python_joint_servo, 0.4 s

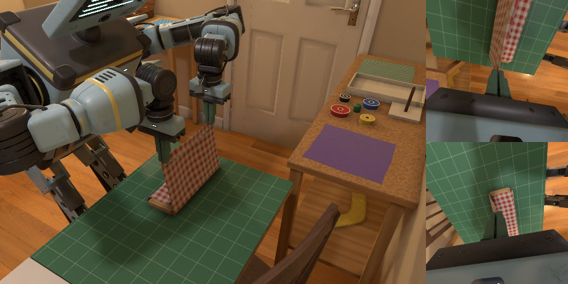R joints 135 33 -90 110 -78 93 -12, 462 -111 177, 2 1 -100, -100 0 -2, 2. L joints 139 31 -94 108 105 -90 -14, 464 109 177, 1 0 -100, -100 1 -1, 2. Torso joints 341. Base. Camera 932 -669 715, -42 71 -56, 86 51 1
right.servo_j([2.353, 0.569, -1.565, 1.915, -1.361, 1.615, -0.214])
right.gripper.move(0.002)
left.servo_j([2.420, 0.549, -1.649, 1.892, 1.828, -1.568, -0.244])
left.gripper.move(0.002)
torso.move(0.341)
base.move(0.000, 0.000, 0.000)

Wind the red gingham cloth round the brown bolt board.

right.servo_j([2.284, 0.619, -1.600, 2.236, -1.438, 1.532, 0.047])
right.gripper.move(0.003)
left.servo_j([2.379, 0.598, -1.699, 2.220, 1.754, -1.461, 0.022])
left.gripper.move(0.004)
